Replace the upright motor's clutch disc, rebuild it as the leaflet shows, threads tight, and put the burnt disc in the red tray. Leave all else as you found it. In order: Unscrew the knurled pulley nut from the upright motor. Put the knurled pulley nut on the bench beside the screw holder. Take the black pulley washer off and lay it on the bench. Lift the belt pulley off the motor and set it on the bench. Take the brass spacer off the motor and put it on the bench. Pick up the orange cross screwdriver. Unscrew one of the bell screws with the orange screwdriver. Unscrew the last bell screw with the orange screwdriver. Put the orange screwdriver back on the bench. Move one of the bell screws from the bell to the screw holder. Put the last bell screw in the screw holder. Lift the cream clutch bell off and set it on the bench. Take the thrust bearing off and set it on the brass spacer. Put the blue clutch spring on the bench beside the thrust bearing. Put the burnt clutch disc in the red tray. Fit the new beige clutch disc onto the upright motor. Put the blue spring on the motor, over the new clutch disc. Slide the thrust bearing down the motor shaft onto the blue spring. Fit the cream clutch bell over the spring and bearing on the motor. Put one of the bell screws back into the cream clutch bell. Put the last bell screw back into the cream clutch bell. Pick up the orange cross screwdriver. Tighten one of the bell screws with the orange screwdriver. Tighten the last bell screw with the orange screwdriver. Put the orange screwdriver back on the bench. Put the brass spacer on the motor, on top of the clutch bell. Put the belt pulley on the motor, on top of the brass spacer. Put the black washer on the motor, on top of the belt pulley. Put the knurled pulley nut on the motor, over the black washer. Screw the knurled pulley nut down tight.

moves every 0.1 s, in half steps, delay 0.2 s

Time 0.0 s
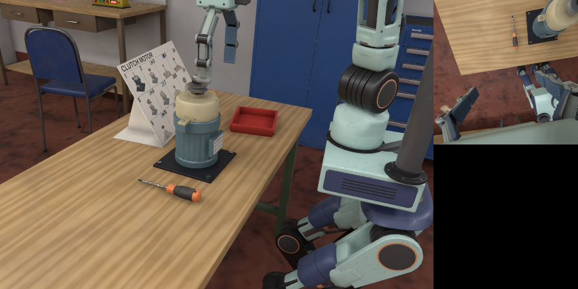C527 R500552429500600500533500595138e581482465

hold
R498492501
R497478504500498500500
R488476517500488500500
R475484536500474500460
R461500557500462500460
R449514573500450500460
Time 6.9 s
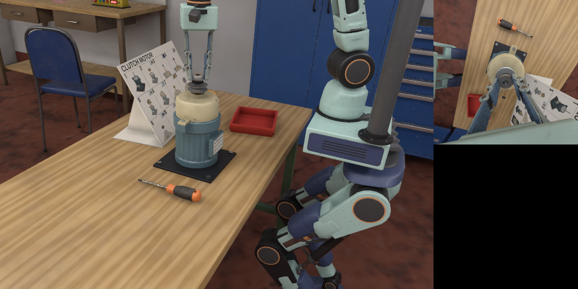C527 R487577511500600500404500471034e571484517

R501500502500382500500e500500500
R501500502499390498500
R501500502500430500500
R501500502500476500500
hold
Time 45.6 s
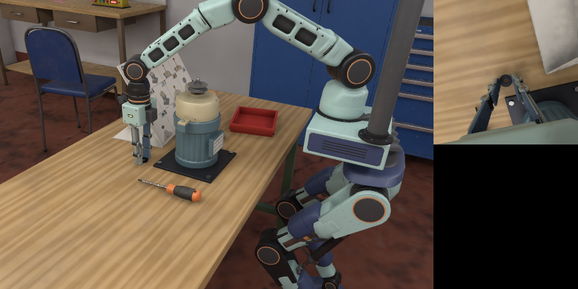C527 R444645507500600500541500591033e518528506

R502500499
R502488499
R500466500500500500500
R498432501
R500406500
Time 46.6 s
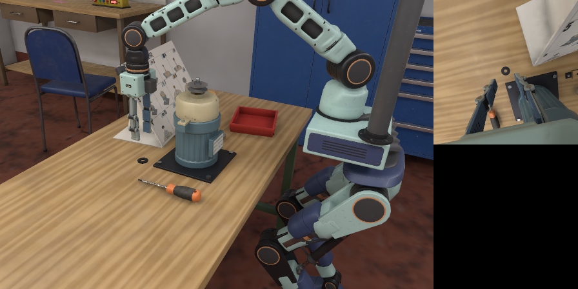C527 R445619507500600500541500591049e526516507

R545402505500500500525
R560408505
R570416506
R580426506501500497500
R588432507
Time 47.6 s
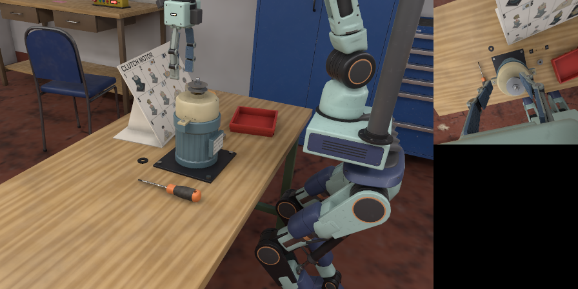C527 R478573511499600500541500591074e565487512

R513522500
R503520501
R503508501
hold
hold
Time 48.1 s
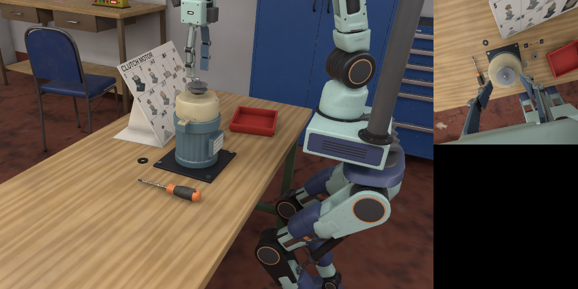C527 R487574511500600500541500591074e572484514

R497516499
R497532499
R500544500
R500546500
R500534500
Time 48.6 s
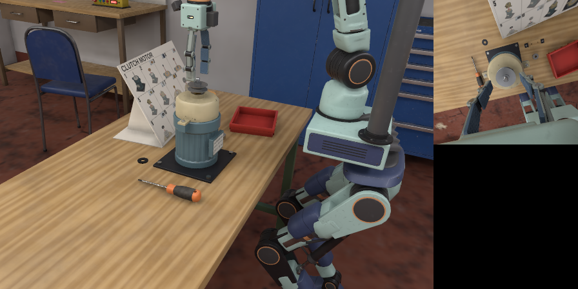C527 R486577511500600500541500591074e571484514

R500518500
hold
hold
R500500500500500500460
R500500500500500500460
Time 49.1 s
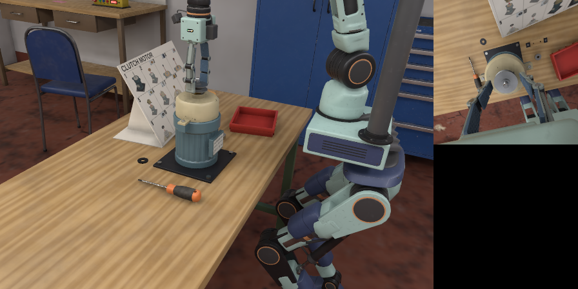C527 R487584511500600500541500591074e569485513

R500500500500500500460
R500500500500500500460
R500500500500500500490
R500500500500500500490
R500500500500500500490
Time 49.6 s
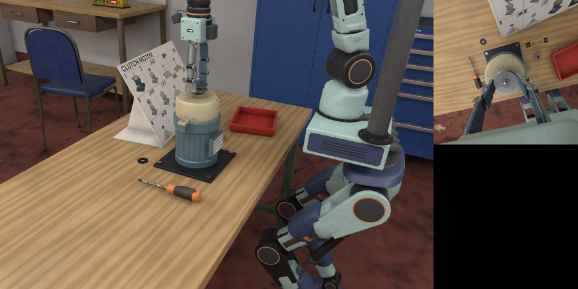C527 R486584511500600500541500591057e569485513

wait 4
R500482500
R500462500
R500434496
R499422489
R500446467
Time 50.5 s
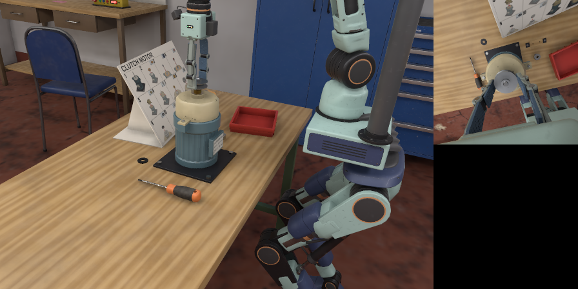C527 R487580511500600500541500591057e570485514

R500486445
R499526423
R498548408
R500558402
R502560402e476512463
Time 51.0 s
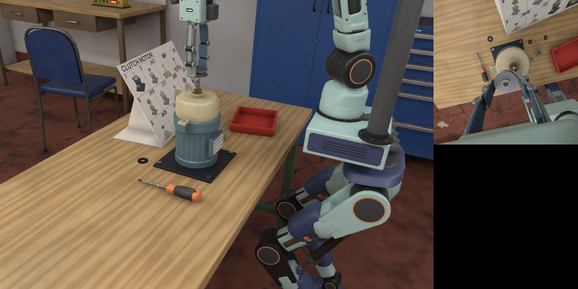C527 R487572500500600500541500591057e572484512

R501560404
R501560404
R501558404
R499558405
R498558403
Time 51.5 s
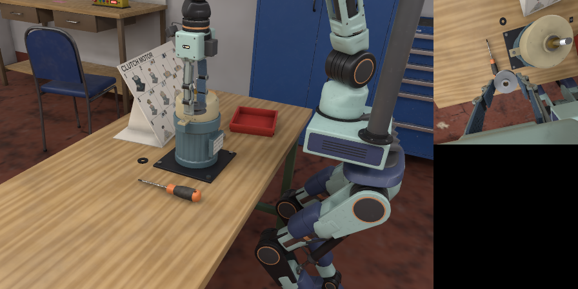C527 R487588473500600501541499591057e564488502

R500560402
R500558402
R501558404
R500560402
R499560405
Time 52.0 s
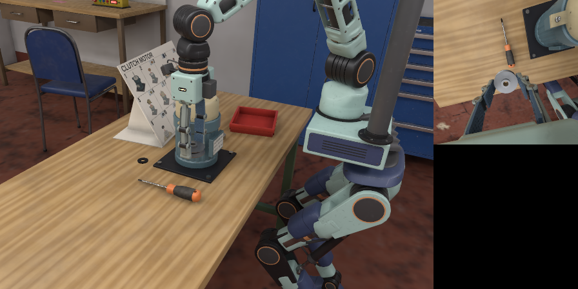C527 R487604447500600501541499591057e554497488

R499564410
R500572418
R501588442
R501598469
R499588489
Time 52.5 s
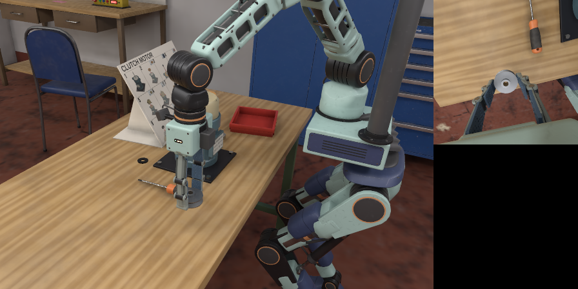C527 R487622422500600501541499591057e547512472

R499570498
R499548503
R499526503
R501510502
R500504500
